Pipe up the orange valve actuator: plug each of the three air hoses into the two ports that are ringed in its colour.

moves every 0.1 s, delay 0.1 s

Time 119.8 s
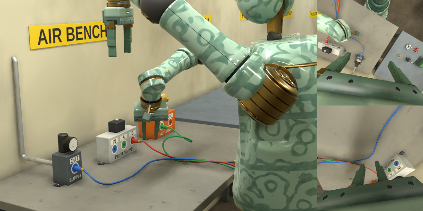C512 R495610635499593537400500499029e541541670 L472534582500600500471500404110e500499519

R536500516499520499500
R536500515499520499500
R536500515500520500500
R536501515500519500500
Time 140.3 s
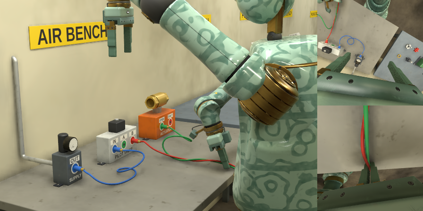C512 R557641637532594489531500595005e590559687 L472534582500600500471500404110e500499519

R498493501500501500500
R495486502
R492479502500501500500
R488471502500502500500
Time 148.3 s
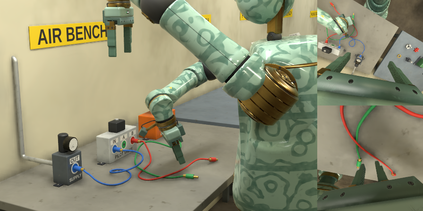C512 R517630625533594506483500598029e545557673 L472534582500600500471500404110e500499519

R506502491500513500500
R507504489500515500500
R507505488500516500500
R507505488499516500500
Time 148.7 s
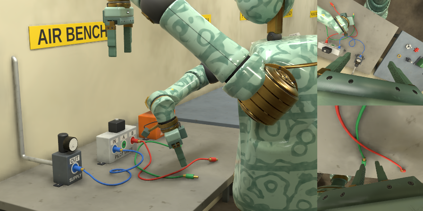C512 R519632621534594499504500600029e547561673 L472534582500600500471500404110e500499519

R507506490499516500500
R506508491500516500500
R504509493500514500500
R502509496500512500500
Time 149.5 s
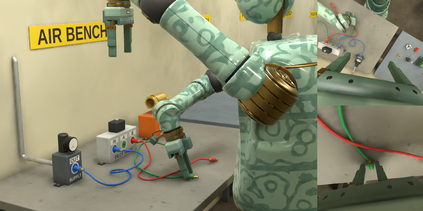C512 R522640616533594489532500595029e551570674 L472534582500600500471500404110e500499519

R501504500
hold
R501501500500500500471
hold
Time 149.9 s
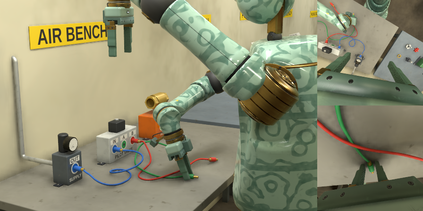C512 R522641616532594488532500595028e552570674 L472534582500600500471500404110e500499519

hold
hold
hold
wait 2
R501495500
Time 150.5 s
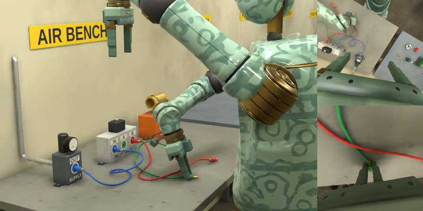C512 R522641616532594488532501595014e552570674 L472534582500600500471500404110e500499519

R501489500
R500484500
R500482500
R500481501
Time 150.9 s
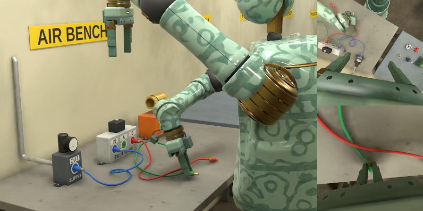C512 R522636616532594489532500595014e552567675 L472534582500600500471500404110e500499519

R500480502
R500480503500496500500
R501480504500490500500
R500481505500485500500
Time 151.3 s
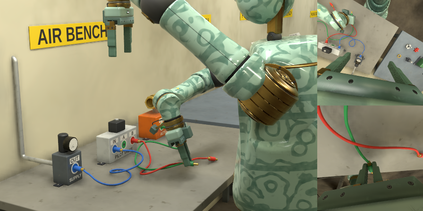C512 R522628617533594490528500596014e552562676 L472534582500600500471500404110e500499519

R500481506500482500500
R500481508500481500500
R499482510500481499500
R498483511500481499500
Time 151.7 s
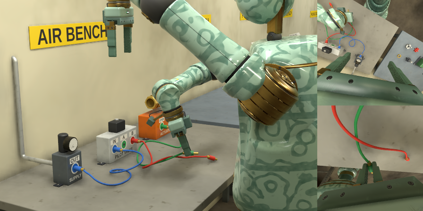C512 R523620620534594499502501600014e549555676 L472534582500600500471500404110e500499519

R497484513500481500500
R495485514500481500500
R494486515501481500500
R493488516501481500500
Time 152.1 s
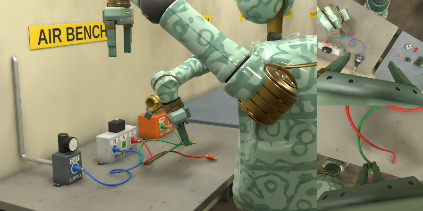C512 R521613627533594510470500595014e549547676 L472534582500600500471500404110e500499519

R492490516500481500500
R490492516500481500500
R489493517500481500500
R489494517500481500500
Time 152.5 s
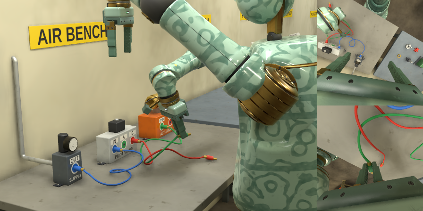C512 R517609633529594518447500585014e549541676 L472534582500600500471500404110e500499519

R488495516500481500500
R487496516500481500500
R486497516500480500500
R486499515500481500500
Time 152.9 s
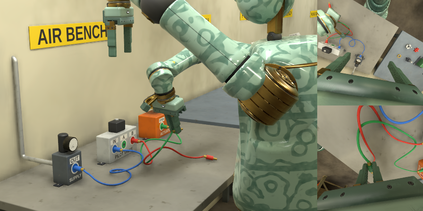C512 R512608641523594525425501566014e550537675 L472534582500600500471500404110e500499519

R486500515500481500500
R485500515500481501500
R485501514500481501500
R485502513501481500500
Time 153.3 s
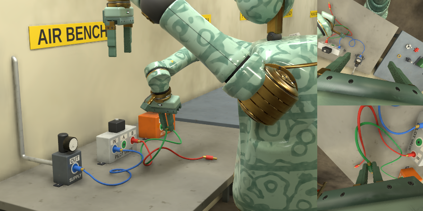C512 R505608647515594530409501542014e550535675 L472534582500600500471500404110e500499519

R485502513500481500500
R485502513500481500500
R485504513500481500500
R484505512500481500500
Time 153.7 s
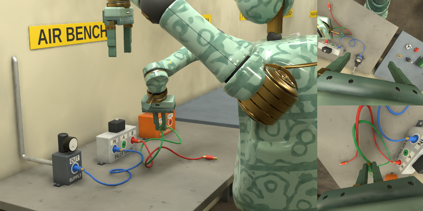C512 R499609653506594534401501514014e551534676 L472534582500600500471500404110e500499519

R484505511500481500500
R484506510500481501500
R485507510500481501500
R485508510500480500500
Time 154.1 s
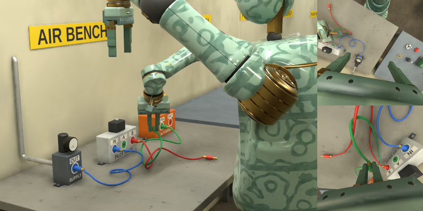C512 R491612658496594534401500485014e552536676 L472534582500600500471500404110e500499519

R485508510500481500500
R485510509500481500500
R486511508500481500500
R487512507500481500500
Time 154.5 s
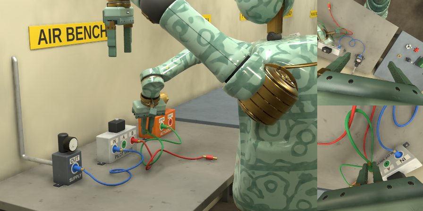C512 R485616663486594531410501457014e552538677 L472534582500600500471500404110e500499519

R488512506500481500500
R489513505500481501500
R490515505500481501500
R491516504500481500500
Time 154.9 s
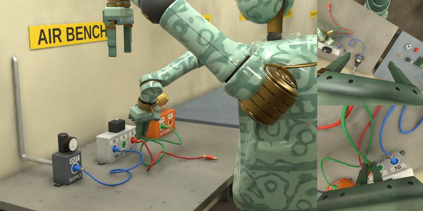C512 R479622665478594526426501433014e553542678 L472534582500600500471500404110e500499519

R492516503500482500500
R494513502500485500500
R496510501500488500500
R498506500500492500500
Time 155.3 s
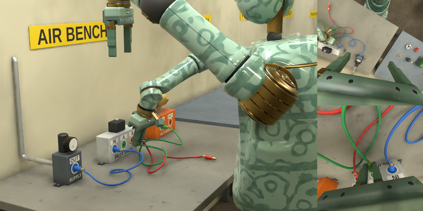C512 R476629667472594519445501417014e553545678 L472534582500600500471500404110e500499519

R500504500499496500500
R500501500
R500500500500499500500
hold
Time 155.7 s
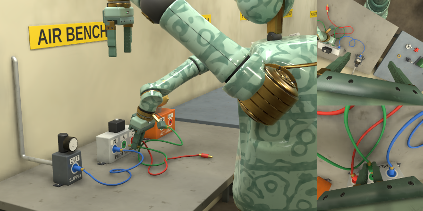C512 R476630667471594517449500414014e553546678 L472534582500600500471500404110e500499519

hold
hold
hold
hold
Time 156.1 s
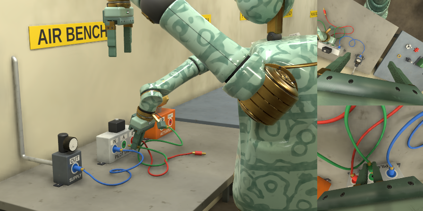C512 R476631667471594517450500413014e553546678 L472534582500600500471500404110e500499519

hold
hold
hold
hold
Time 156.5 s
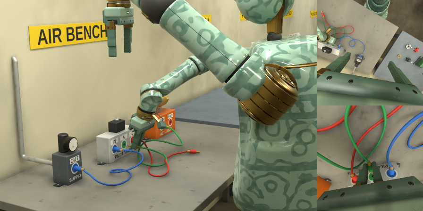C512 R476631667471594517450500413014e553546678 L472534582500600500471500404110e500499519

hold
hold
hold
hold
